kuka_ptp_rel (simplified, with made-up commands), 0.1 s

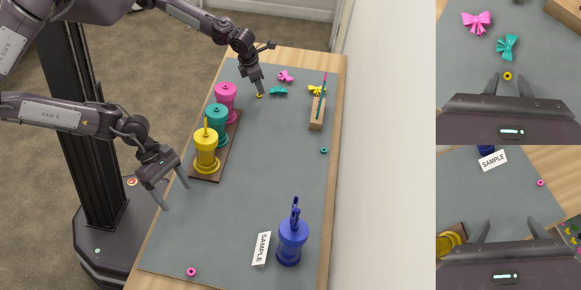R joints -38 38 -20 114 24 -45 44, 333 -308 895, 53 -22 -82, -38 -93 1, 83. L joints -8 17 -13 90 -2 -64 46, 459 261 857, 31 15 -94, 43 -90 0, 40. Torso joints 929. Base. Camera 614 -995 1823, -17 69 -71, 97 24 1

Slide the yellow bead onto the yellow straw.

L: PTP_REL {A1 0.75, A2 -0.17, A3 -0.69, A4 -1.93, A5 0.49, A6 1.12, A7 -0.04}
L: GRIP(11.2)
